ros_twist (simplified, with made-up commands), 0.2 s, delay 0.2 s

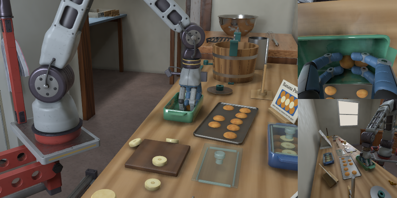R 682 -293 5, 1 -1 -100, 84 54 0, 18, tips 18 -18 130, 18 16 130, -18 17 130, -18 -17 131. Base. Camera -67 -1044 422, 57 75 -34, 79 -61 -1

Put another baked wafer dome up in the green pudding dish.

twist: {linear: {x: -0.072, y: -0.048, z: 0.003}, angular: {x: 0.00, y: 0.00, z: 0.00}}
gripper: {position: 0.015}
thumb: {thumb_x: 0.000, thumb_y: 0.000, thumb_z: 0.000}
index: {index_x: 0.000, index_y: 0.000, index_z: 0.000}
middle: {middle_x: 0.000, middle_y: 0.000, middle_z: 0.000}
ring: {ring_x: 0.000, ring_y: 0.000, ring_z: 0.000}
cmd_vel: {linear: {x: 0.000, y: 0.000}, angular: {z: 0.00}}
